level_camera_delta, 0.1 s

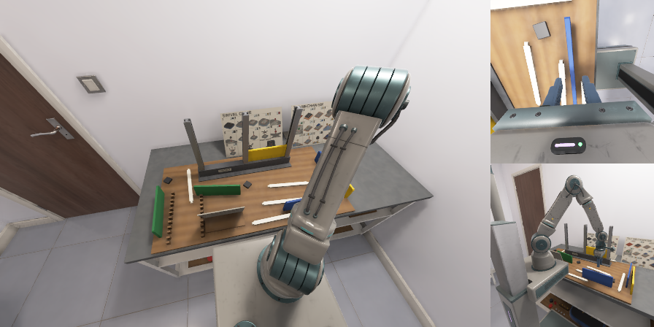R 348 671 417, 0 100 0, 20 0 -98, 36. Base. Head -11 49. Camera 855, 0 76 65, 100 0 0

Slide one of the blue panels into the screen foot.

R500504500 B500500500 E501500
